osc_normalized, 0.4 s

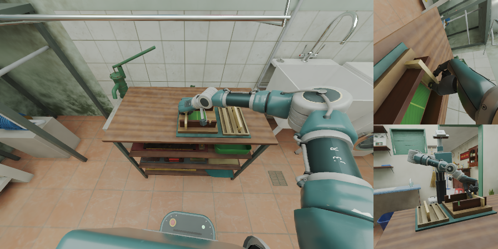R 628 67 75, 49 1 -87, -5 100 -1, 0, tips 21 37 125, 23 58 123, 5 34 76, -9 33 68, -19 34 61. Base. Camera 129 6 594, 62 7 -78, 11 -99 0

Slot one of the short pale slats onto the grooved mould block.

[0.002, 0.001, -0.002, 0.000, 0.000, 0.000, 0.92, 0.030, -0.126, 0.022, 0.007, 0.087, 0.024, 0.000, 0.000, 0.000, 0.000, 0.000, 0.000, 0.000, 0.000, 0.000, 0.000, 0.000, 0.000]
